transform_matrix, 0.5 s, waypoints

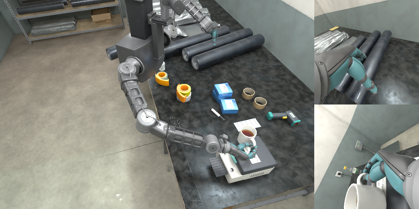R 806 -232 982, 52 85 -7, 80 -51 -31, 3, tips 12 37 124, 20 53 124, 4 58 125, -13 55 122. L 309 525 1048, 33 5 -94, 22 -98 2, 96, tips 15 12 123, 21 -106 124, 4 -106 125, -13 -107 122. Base. Camera 688 -899 1914, -38 54 -75, 85 52 -5
right matrix: 0.302 0.800 0.518 0.806 -0.104 -0.513 0.852 -0.232 0.947 -0.312 -0.072 0.982; gripper: 0.003; thumb: 0.012 0.037 0.124; index: 0.020 0.053 0.124; middle: 0.004 0.058 0.125; ring: -0.013 0.055 0.122
left matrix: 0.916 0.220 0.335 0.309 0.214 -0.975 0.053 0.525 0.338 0.023 -0.941 1.048; gripper: 0.096; thumb: 0.015 0.012 0.123; index: 0.021 -0.106 0.124; middle: 0.004 -0.106 0.125; ring: -0.013 -0.107 0.122
base: 0.000 0.000 0.000

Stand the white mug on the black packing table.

right matrix: 0.316 0.864 0.391 0.690 -0.065 -0.391 0.918 -0.246 0.946 -0.316 -0.067 0.987; gripper: 0.000; thumb: 0.027 0.069 0.108; index: 0.020 0.042 0.119; middle: 0.005 0.047 0.120; ring: -0.011 0.046 0.119
left matrix: 0.916 0.220 0.335 0.309 0.214 -0.975 0.054 0.525 0.338 0.022 -0.941 1.048
